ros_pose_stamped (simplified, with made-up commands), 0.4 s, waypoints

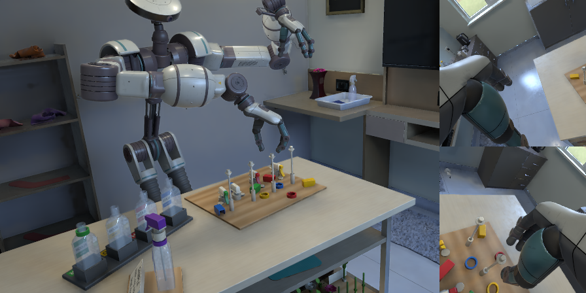R 722 -20 191, 0 0 -100, 87 49 0, 42, tips 21 27 154, 34 89 155, 9 89 155. L 545 366 468, 0 0 -100, -100 0 0, 119, tips 21 14 152, 30 -130 154, 6 -130 154. Base. Camera 1637 -1059 656, -72 63 -31, 68 73 -9
right_pose: {position: {x: 0.7218, y: -0.0195, z: 0.1908}, orientation: {x: -0.507, y: -0.862, z: 0.002, w: 0.001}}
right_gripper: {position: 0.0424}
right_thumb: {thumb_x: 0.0213, thumb_y: 0.0265, thumb_z: 0.1536}
right_index: {index_x: 0.0341, index_y: 0.0894, index_z: 0.1548}
right_middle: {middle_x: 0.0095, middle_y: 0.0892, middle_z: 0.1547}
left_pose: {position: {x: 0.5446, y: 0.3657, z: 0.4676}, orientation: {x: 0.707, y: -0.707, z: -0.001, w: 0.001}}
left_gripper: {position: 0.1190}
left_thumb: {thumb_x: 0.0215, thumb_y: 0.0137, thumb_z: 0.1519}
left_index: {index_x: 0.0299, index_y: -0.1297, index_z: 0.1536}
left_middle: {middle_x: 0.0058, middle_y: -0.1302, middle_z: 0.1545}
base: {forward: 0.0000, left: 0.0000, turn_left: 0.000}

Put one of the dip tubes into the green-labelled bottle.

right_pose: {position: {x: 0.7215, y: -0.0108, z: 0.1896}, orientation: {x: -0.506, y: -0.862, z: -0.002, w: 0.001}}
right_gripper: {position: 0.0434}
right_thumb: {thumb_x: 0.0214, thumb_y: 0.0260, thumb_z: 0.1536}
left_pose: {position: {x: 0.5447, y: 0.3649, z: 0.4675}, orientation: {x: 0.707, y: -0.707, z: 0.000, w: 0.000}}
base: {forward: 0.0006, left: 0.0005, turn_left: 0.000}
